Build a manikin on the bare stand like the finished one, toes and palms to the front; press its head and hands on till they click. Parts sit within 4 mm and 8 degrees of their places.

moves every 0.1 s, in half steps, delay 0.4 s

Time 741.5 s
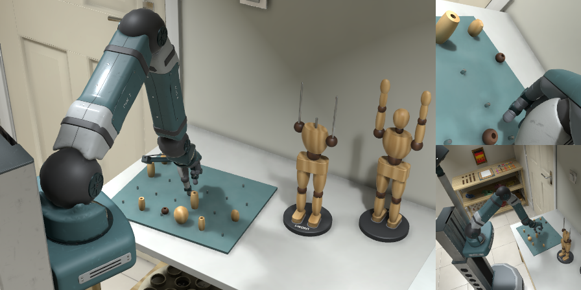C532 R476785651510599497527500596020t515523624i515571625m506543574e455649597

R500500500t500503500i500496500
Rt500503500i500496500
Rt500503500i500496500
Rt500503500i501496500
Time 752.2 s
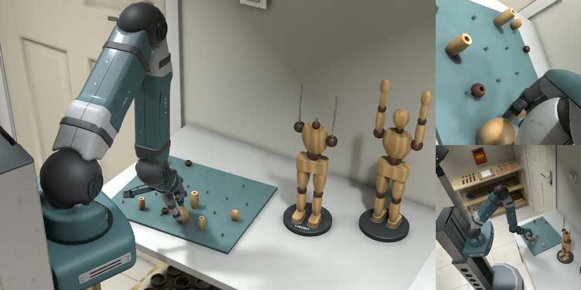C532 R470784623527596497509500600021t515522625i515571625m507543574e456644593

R500478500t501510498m500500497
R500456498m500500497
R502426498
R504404500m500500497
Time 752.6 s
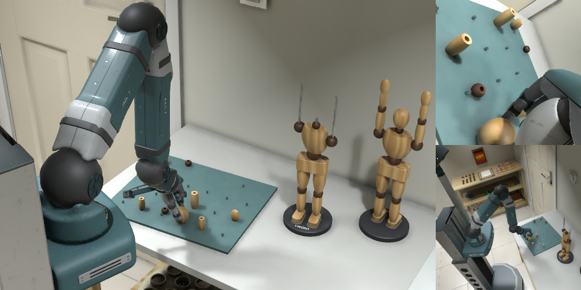C532 R470784623527596497509500600019t515523624i516570625m507544570e456644593

R510394501500502500500
R514392501500504500500m500500497
R522394502500506500500
R528394502500506500500
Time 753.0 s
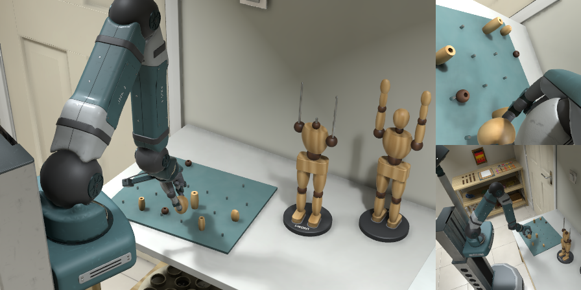C532 R470772623527596497509500600019t515523624i515570625m507544567e453635587

R536396503500508500500m500501499
R542398503500510500500
R550402504500510500500
R558406504498512500500
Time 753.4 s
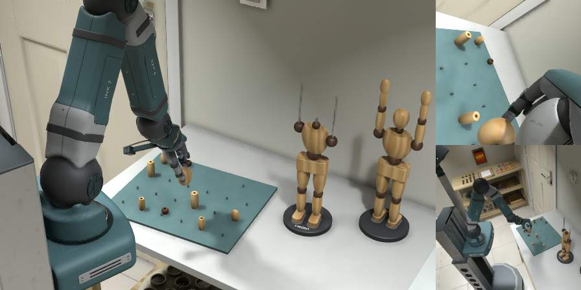C532 R473750623527596497512500599019t515523624i515570625m507544564e445619568

R566412503498514500500
R574418504500514500500
R580424504500514498500
R584428506500514500500
